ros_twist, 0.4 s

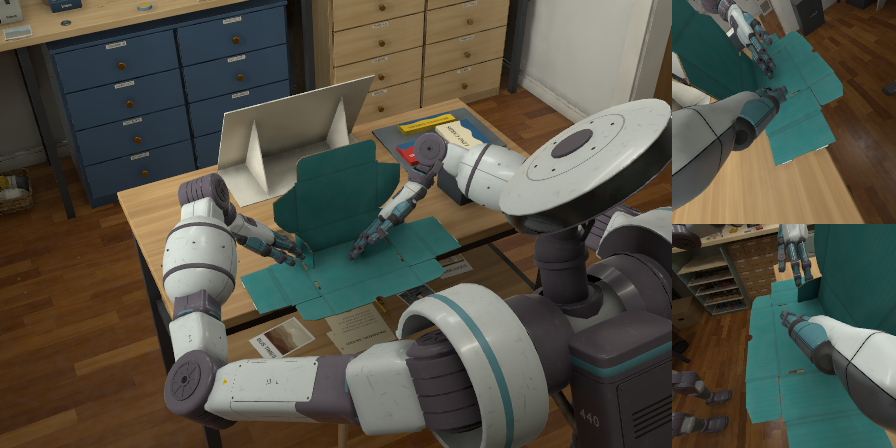R 694 -102 890, -60 6 -80, 38 90 -22, 36, tips 73 128 92, 37 177 120, 6 191 124. L 784 258 907, 0 17 -98, -7 98 17, 34, tips 73 -128 92, 38 -177 117, 5 -188 128. Base. Camera -510 655 2101, 71 -34 -62, -45 -89 -2

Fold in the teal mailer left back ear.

right_twist: {linear: {x: 0.000, y: 0.000, z: 0.000}, angular: {x: 0.00, y: 0.00, z: 0.00}}
right_gripper: {position: 0.021}
right_thumb: {thumb_x: 0.000, thumb_y: 0.000, thumb_z: 0.000}
right_index: {index_x: 0.000, index_y: 0.000, index_z: 0.000}
right_middle: {middle_x: -0.002, middle_y: -0.004, middle_z: 0.004}
left_twist: {linear: {x: 0.016, y: -0.129, z: -0.019}, angular: {x: 0.00, y: 0.00, z: 0.00}}
left_gripper: {position: 0.035}
left_thumb: {thumb_x: 0.000, thumb_y: 0.000, thumb_z: 0.000}
left_index: {index_x: -0.002, index_y: 0.001, index_z: 0.004}
left_middle: {middle_x: 0.001, middle_y: -0.002, middle_z: -0.004}
cmd_vel: {linear: {x: 0.000, y: 0.000}, angular: {z: 0.000}}
